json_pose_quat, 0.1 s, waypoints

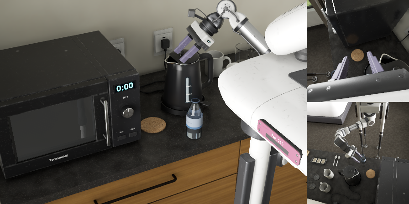R 776 -2 286, 18 69 -70, 98 -14 12, 50. Camera -621 772 1096, 76 -36 -53, -44 -90 -1
{"arm": {"position": [0.776, -0.002, 0.286], "rotation": [0.209, -0.680, -0.623, -0.325], "gripper": 0.050}}

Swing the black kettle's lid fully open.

{"arm": {"position": [0.827, -0.041, 0.278], "rotation": [0.199, -0.741, -0.551, -0.328]}}
